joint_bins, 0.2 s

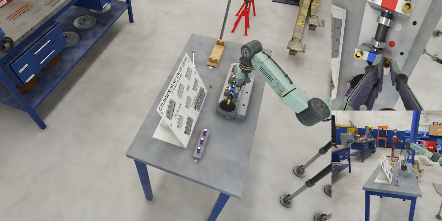R joints -69 107 74 83 -105 -107 38, 715 229 182, 0 0 -100, -84 -54 0, 12. Torso joints 602. Base. Camera 499 1118 1107, 38 -47 -80, -80 -60 -3

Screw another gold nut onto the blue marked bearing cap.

128 130 131 127 126 131 213 16 128 128 128 128
